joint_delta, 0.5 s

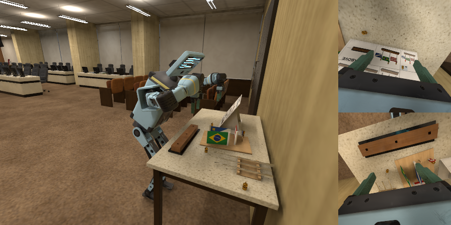R joints 130 48 -72 124 -69 107 -100, 383 -200 258, 1 0 -100, 0 100 0, 110. L joints 132 66 -83 110 101 -105 45, 454 356 231, 1 0 -100, 1 100 0, 110. Torso joints 380. Base. Camera 668 -1224 568, -41 86 -31, 90 43 2

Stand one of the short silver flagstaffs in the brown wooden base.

R498526423403492469579476 L499500499500499501500500 T501 B500500500
